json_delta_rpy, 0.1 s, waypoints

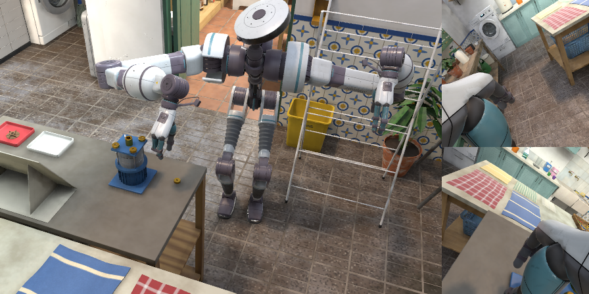R 702 -273 176, 0 -1 -100, 95 -30 1, 22, tips 21 28 154, 23 88 155, 8 54 93. L 415 527 259, 0 0 -100, -100 0 0, 119, tips 21 14 152, 30 -130 154, 6 -130 154. Base. Camera 1956 128 1253, -77 -11 -63, -17 98 4

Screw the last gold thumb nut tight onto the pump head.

{"right": {"position": {"x": -11.7, "y": 22.8, "z": -34.1}, "rotation": {"roll": 0.4, "pitch": 0.3, "yaw": 5.3}, "thumb": {"thumb_x": -0.6, "thumb_y": -0.6, "thumb_z": 0.0}, "index": {"index_x": -0.1, "index_y": -0.6, "index_z": -0.1}, "middle": {"middle_x": -0.1, "middle_y": 0.2, "middle_z": 0.3}}, "left": {"position": {"x": 0.4, "y": 0.0, "z": -0.4}}, "base": {"forward": 0.3, "left": 0.0, "turn_left": 0.0}}
